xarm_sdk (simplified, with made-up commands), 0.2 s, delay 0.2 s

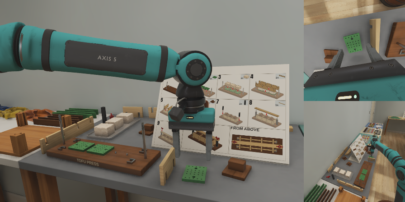R 605 -495 914, 0 1 -100, -34 94 1, 69. Base. Camera 126 -773 1185, 75 63 -22, 63 -77 -7
arm.set_servo_cartesian([605.0, -494.9, 914.2, 179.6, 0.2, -160.0])
arm.set_gripper_position(535)
base.move(0.0, 0.0, 0.0)

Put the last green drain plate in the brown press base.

arm.set_servo_cartesian([609.3, -498.9, 890.3, 179.9, 0.0, -158.8])
base.move(0.0, -0.1, 0.0)
